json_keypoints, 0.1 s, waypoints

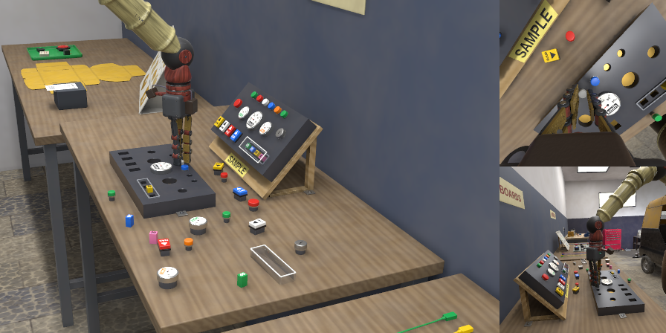R 708 -88 920, 0 0 -100, -90 -43 0, 17. Camera -248 -1361 1545, 64 67 -38, 73 -68 2
{"arm": {"points": [708.0, -88.4, 1039.7, 725.3, -80.2, 919.8, 691.6, -96.2, 919.6]}}

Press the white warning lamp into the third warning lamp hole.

{"arm": {"points": [707.3, -88.7, 1040.1, 727.3, -79.1, 920.1, 687.2, -98.5, 920.1]}}
